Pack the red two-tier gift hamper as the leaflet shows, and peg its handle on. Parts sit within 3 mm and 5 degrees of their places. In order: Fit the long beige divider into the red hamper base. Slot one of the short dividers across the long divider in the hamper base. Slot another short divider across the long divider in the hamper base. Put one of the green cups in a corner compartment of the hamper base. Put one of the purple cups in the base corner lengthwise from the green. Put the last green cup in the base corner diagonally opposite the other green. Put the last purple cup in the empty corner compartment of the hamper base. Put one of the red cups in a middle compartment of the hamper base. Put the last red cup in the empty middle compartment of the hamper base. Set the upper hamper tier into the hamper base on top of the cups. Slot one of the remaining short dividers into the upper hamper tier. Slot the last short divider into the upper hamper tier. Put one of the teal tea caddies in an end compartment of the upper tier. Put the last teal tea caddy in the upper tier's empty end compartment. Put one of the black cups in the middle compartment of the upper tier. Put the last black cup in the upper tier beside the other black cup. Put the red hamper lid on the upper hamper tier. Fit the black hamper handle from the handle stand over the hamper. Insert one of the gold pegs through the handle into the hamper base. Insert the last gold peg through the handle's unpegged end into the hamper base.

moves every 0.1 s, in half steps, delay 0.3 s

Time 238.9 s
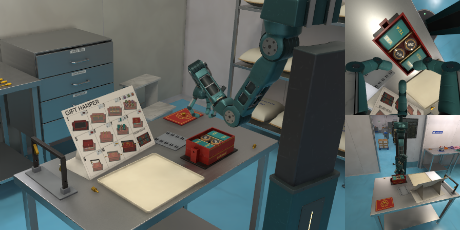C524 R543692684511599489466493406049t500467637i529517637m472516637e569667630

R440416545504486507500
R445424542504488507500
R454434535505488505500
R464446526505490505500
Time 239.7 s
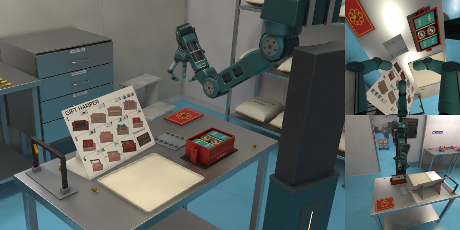C524 R519657702501600499494499400049t500467637i529517637m472516637e550645650

hold
R500500500
hold
Ri500500501m500500501
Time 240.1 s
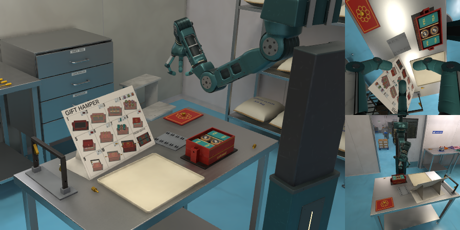C524 R516653704500600500497500400049t500467637i529517637m472516637e548641652

Rt500494506i505503506m495503506
Rt500483512i519511514m481511514
Rt500464515i530517515m470517515
Rt500460511i534520510m466520510
Rt500468503
Rt500481499i516509499m484509499
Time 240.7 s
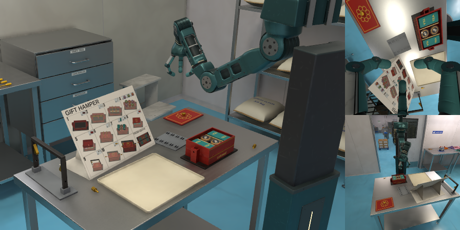C524 R516653704500600500497500400063t500461643i535520643m465520644e548641652

hold
hold
R500498500t500502500i500500499m500500499
R500496500t500515500i494496500m506497500
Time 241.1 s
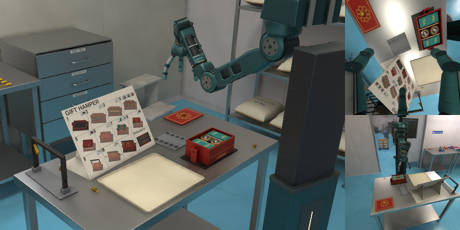C524 R516653704500600500497500400143t500419653i569540653m431540653e548641652

Rt500515500i489494500m510494500
Ri489494500m510494500
Rt500505500i490494500m509495500
Rt500503500i490494500m509495500
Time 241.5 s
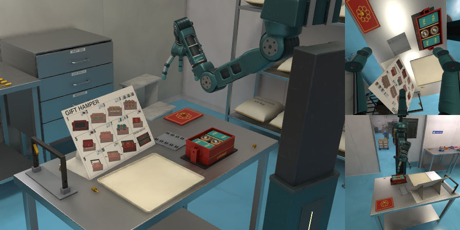C524 R516653704500600500497500400145t500420653i570540652m430540653e548641652

Rt500504500i490494500m510494500
Rt500505500i490494500m510494500 B500500497
Rt500507500i490494500m510494500 B500500491
Rt500508500i490494500m510494500 B500500482
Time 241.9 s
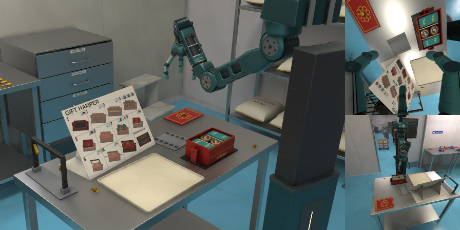C524 R516652704500600500497500400119t500432653i558534653m441534653e548641652

Rt500508500i490494500m510494500 B500500474
R503500503t500508500i490494500m510494500 B500500466
Rt500509500i490494500m510494500 B500500459
R502500501t500508500i490494500m511494500 B500500453
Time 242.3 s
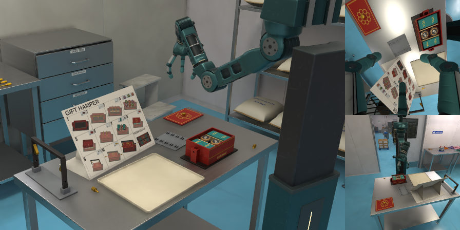C524 R519652706500600500495500400093t500440653i545526653m454527653e549641653

Rt500511500i489494500m511494500 B500500447
R502500499t500512500i489494500m511494500 B500500442
Rt500512500i491495500m510494500 B500500436
Rt500513500i495497500m505497500 B500500431
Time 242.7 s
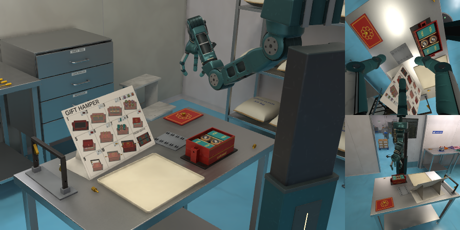C524 R532653715500600500484500401072t500449653i535520653m464521653e558641660

Rt500513500i497498500m504497500 B500500427
Rt500505499i497498499m503498499 B500500424
R502498499t500508497i487493495m513492495 B500500421
Rt500504500i499500500m501500500 B500500419
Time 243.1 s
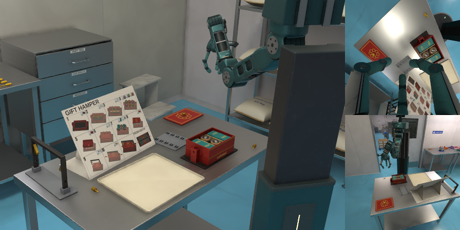C524 R562653728500600500464500407042t500465653i522513653m477513653e574641667

Rt500507498i493496497m507496497 B500500418
R500500500t500498501i506503502m494503502 B500500418
Rt500500501 B500500418
B500500420
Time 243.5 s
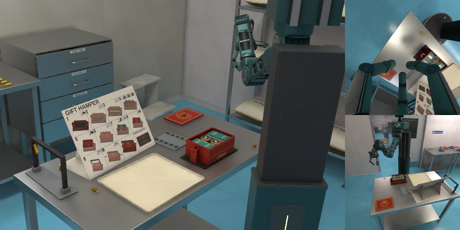C524 R598652734500600500443500418023t500475651i515509650m485509650e595641673

B500500421
B500500424
B500500428
B500500433
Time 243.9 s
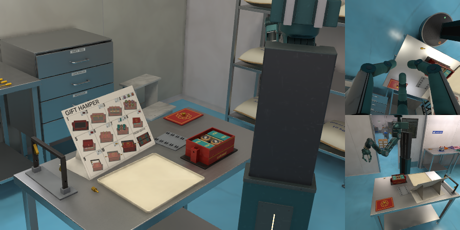C524 R635652731500600500424500435030t500475652i520511652m480511652e617641672

B500500437
B500500443
R498500501 B500500449
B500500455
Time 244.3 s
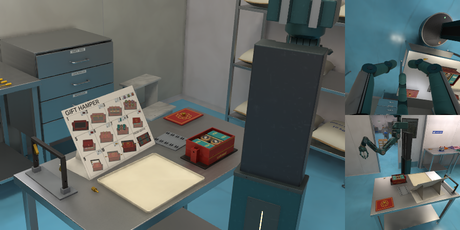C524 R664652722500600500413500451031t500476653i520512652m480512652e637641668

R498500501 B500500462
B500500469
R498500501 B500500477
B500500484
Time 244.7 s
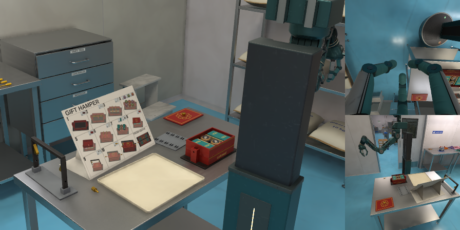C524 R688652709500600500405500468031t500476653i520512652m479512652e649641661

R497500503 B500500492
B503500498
B512500501
B524500501
